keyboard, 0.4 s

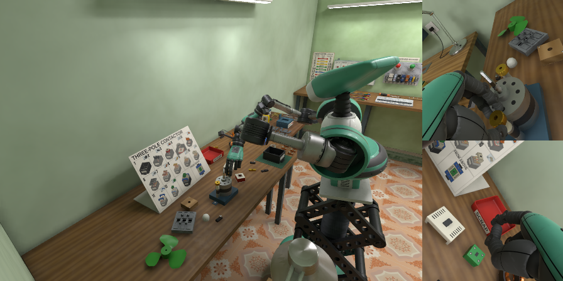R 197 579 1239, 0 100 1, -99 0 12, 0, tips 33 78 94, 29 110 121, 5 40 64, -10 37 58, -22 37 55. L 70 662 969, -12 98 -14, 29 17 94, 17, tips 17 -30 124, 25 -62 126, 6 -61 125, -10 -43 56, -22 -42 51. Base. Camera 1578, -2 44 90, 100 4 0

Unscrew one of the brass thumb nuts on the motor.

L> f1 k5 e38 l6 z7 thumb 0 4 0 index 0 -5 1 middle 1 -5 0
